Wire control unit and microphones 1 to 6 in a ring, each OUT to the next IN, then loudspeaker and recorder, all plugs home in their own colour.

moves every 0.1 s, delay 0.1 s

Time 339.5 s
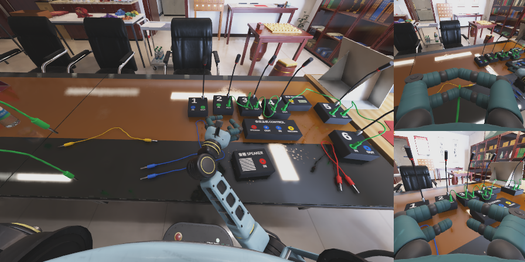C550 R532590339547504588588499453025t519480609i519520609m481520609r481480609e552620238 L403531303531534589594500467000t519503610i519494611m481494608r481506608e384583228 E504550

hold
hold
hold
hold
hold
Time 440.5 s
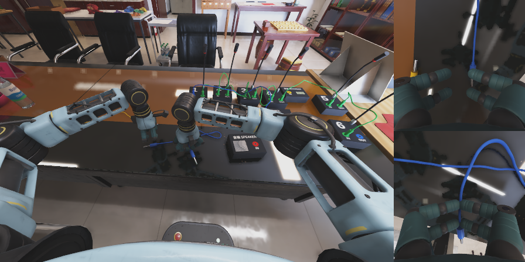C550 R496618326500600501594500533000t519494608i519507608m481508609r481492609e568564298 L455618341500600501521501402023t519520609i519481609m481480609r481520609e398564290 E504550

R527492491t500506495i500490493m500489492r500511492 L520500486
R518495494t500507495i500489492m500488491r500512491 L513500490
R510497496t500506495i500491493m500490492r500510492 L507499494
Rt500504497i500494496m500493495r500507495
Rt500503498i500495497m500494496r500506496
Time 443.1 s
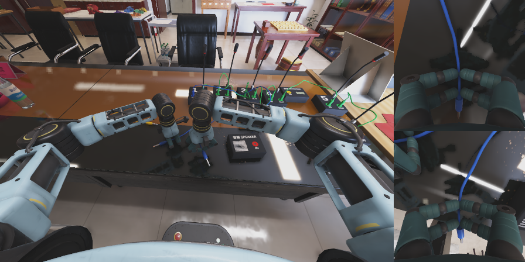C550 R507615323500600501595500530000t519494609i519506609m481508609r481492609e578563296 L474630342501600500545500411000t519507609i519491609m481491609r481509609e411571298 E504550

Lt500495500i500505500m500505500r500495500
Lt500494500i500506500m500500499r500499500
Lt500497497i500504497m500504497r500496497
Lt500494494i500510492m500509493r500491493
Lt500491492i500514489m500514490r500487490
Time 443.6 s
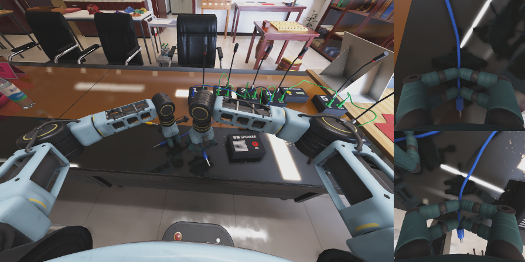C550 R507615323500600501595500530000t519494609i519506609m481508609r481492609e578563296 L474630342501600501545500411000t519505611i519492611m481492610r481508610e411571298 E504550

Li500514489m500514490r500487490
L500501499t500491493
hold
hold
R507494503505499502500 L500489499
R515487507510498504500 L499475499500498499500
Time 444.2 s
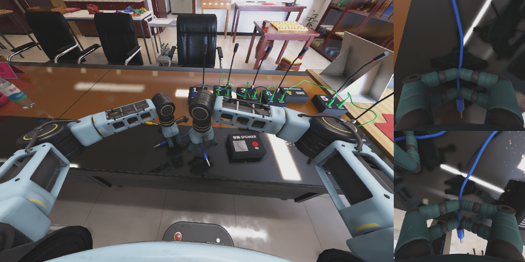C550 R507615323500600501595500530000t519494609i519506609m481508609r481492609e578563296 L474630342501600500545500411000t519505610i519493610m481493609r481507609e411571298 E504550

R526478513517496506500e538488489 L496459498502493496500t500493494i500512491m500511491r500489491e488482498
R534472516522494508500e549486482 L492448496505488493500t500495496i500508494m500508494r500492494e479481492
R540466519527493510500 L488444495508482490500i500508495m500507495r500493495e471481485
R544463521529493512500 L485444494510477487500t500494496i500509494m500509494r500491494
R546461522531492513500 L483448494511474486500t500493495i500510493m500510493r500490493
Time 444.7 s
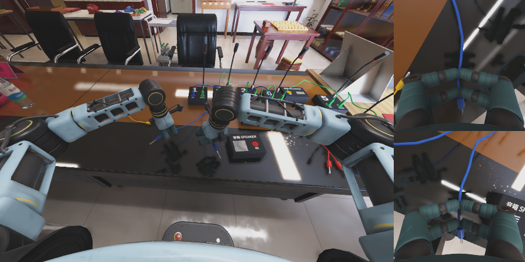C550 R518605329489596527593501536000t519494609i519506609m481508609r481492609e593559290 L471613342508599507557501418000t519505610i519493610m481493610r481508610e405565296 E504550

R547461522531492513500 L481451494512473486500i500511492m500511492r500489492
R548461521531492514500t500504497i500494496m500493495r500507495 L480453493514473487500t500492494i500512491m500512491r500488491
R548461520530492515500t500505496i500493494m500492494r500508494 L480455493515473488500t500491493i500513490m500513490r500487490
R546463519529493515500i500492494m500491493r500509493 L481457493515474490500
R542466517526494514500t500506495i500491493m500490492r500511492 L482461493514477492500
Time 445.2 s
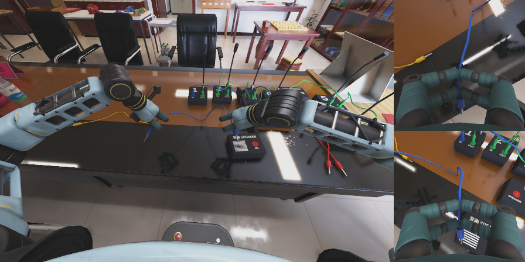C550 R536589339468573560589501546000t519494609i519506609m481508609r481492609e617558269 L464594340520593530583501444000t519505610i519493610m481493610r481507610e391560284 E504550

R536472514522495512500t500507495i500490492m500488491r500512491 L485467494512480494500i500514489
R529477512518496510500 L488474495510484495500
R521484508513497507500i500489492 L491482496507489497500t500494495i500511492m500509493r500491493
R514489505509498505500t500505497i500493495m500491494r500509494 L494488497505493498500t500496497i500508495m500506496r500494496
R508493503t500503498i500495497m500494496r500506496 L496493498503496499500
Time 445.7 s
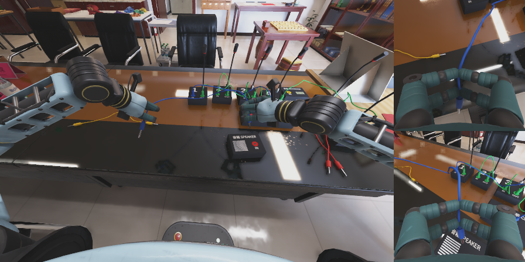C550 R548579345454549574585500552000t519494609i519506608m481508609r481492609e626557250 L459583339518586548594500465000t519505610i519493610m481494610r481507609e385556277 E504550

hold
Li500508494
hold
hold
hold
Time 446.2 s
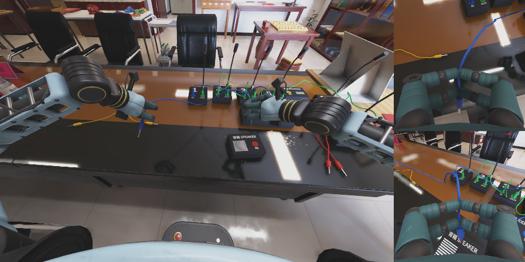C550 R549578345453546575585500553000t519494609i519506609m481508609r481492609e627557248 L458581339517585550595500468000t519505610i519492611m481493610r481507610e384556276 E504550

hold
R499500498 L499500499
hold
hold
R499500499
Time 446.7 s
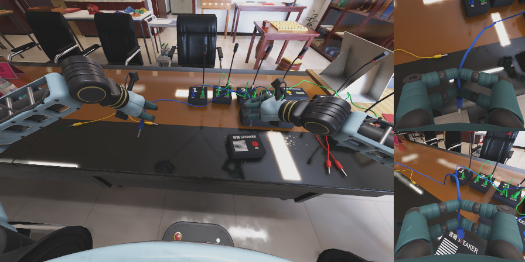C550 R549578345453546575585500553000t519494609i519506609m481508609r481492609e627557248 L458581339517585550595500468000t519505610i519492611m481493610r481507610e384556276 E504550

hold
hold
hold
hold
hold
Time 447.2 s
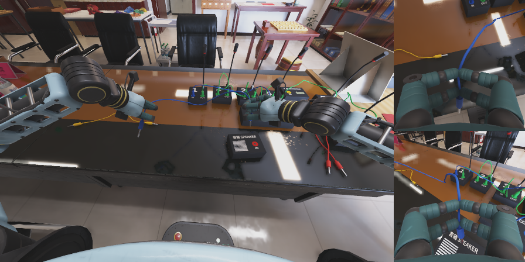C550 R549578345453546575585500553000t519494609i519506609m481508609r481492609e627557248 L458582339517585550595500468000t519505610i519492611m481493610r481507610e384556275 E504550

hold
hold
hold
hold
hold
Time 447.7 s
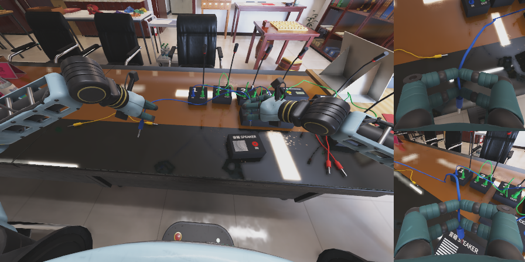C550 R549578345453546575585500553000t519494609i519506609m481508609r481492609e627557248 L458582339517585550595500468000t519505610i519492611m481493610r481507610e384556275 E504550

hold
hold
R500499499
R501498497 L497499498499499500500
R506495488502499501500 L487500495497496501500
R510493481504499502500 L475500491494493502500
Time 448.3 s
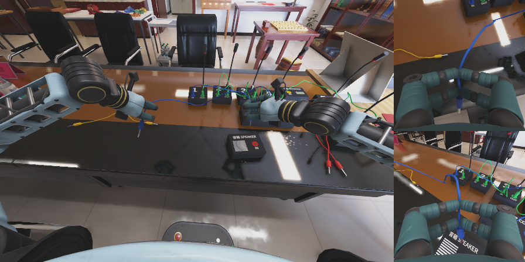C550 R549578345453546575585500553000t519494609i519506609m481508609r481492609e627557248 L458582339517585550595500468000t519505610i519492611m481493610r481507610e384556275 E504550

R511493479 L468500488492492502500
R508494483503500502500 L467499487492492502500
L472500490493493502500
L480500494495495502500
L488500496
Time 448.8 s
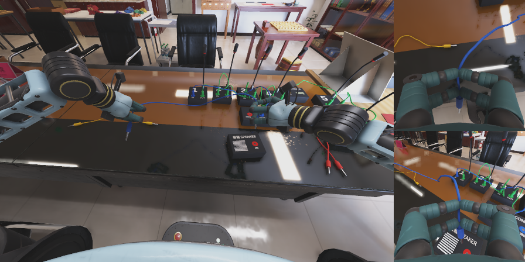C550 R552576339452542577585500553000t519494609i519506609m481508609r481492609e629554239 L447582336510589543597500477000t519505610i519492611m481493610r481507610e381554270 E504550

hold
hold
hold
hold
hold
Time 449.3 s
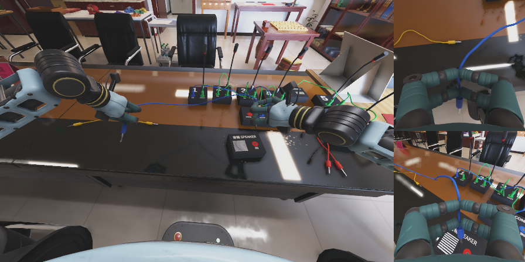C550 R552576339452542577585500553000t519494609i519506609m481508609r481492609e629554239 L444582335508591541598500479000t519505610i519492611m481493610r481507610e380554268 E504550

hold
B500497499
B501490497
B502480494
B503470492
B503461489
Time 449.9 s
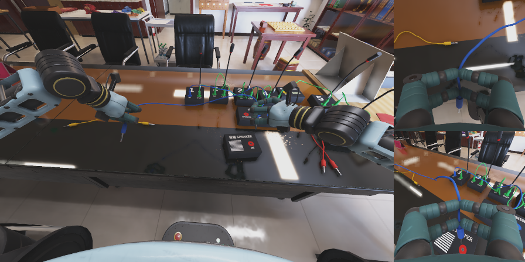C550 R553576339452542577585500553000t519494609i519506609m481508609r481492609e629554239 L444582335509591541598500479000t519505610i519492611m481493610r481507610e380554268 E504550

B504453487
B504446485
L501499499 B505441483
B505436482
B505433481
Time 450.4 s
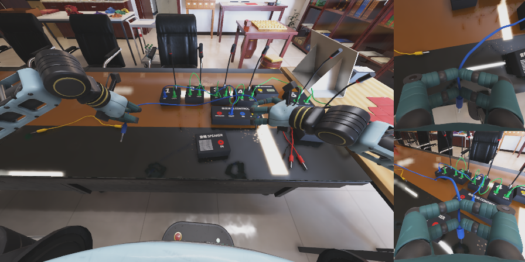C550 R552576339452542577585500553000t519494609i519506609m481508609r481492609e626554239 L444582335508591541598500479000t519505610i519492611m481493610r481507610e377554267 E504550

B505431480
B506431480
B506432481
B505434481
B504437482
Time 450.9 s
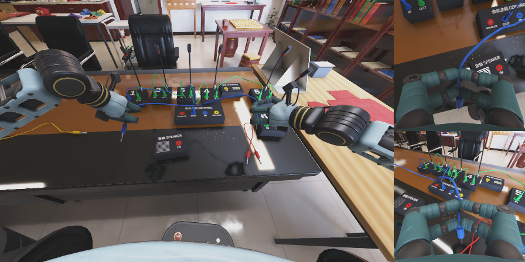C550 R552576339452542577585500553000t519494609i519506609m481508609r481492609e625554239 L444582335508591541598501479000t519505610i519493611m481493610r481507610e376554267 E504550

B504442484
R499499498 B504448485
B504456487
B504464490
B503473493
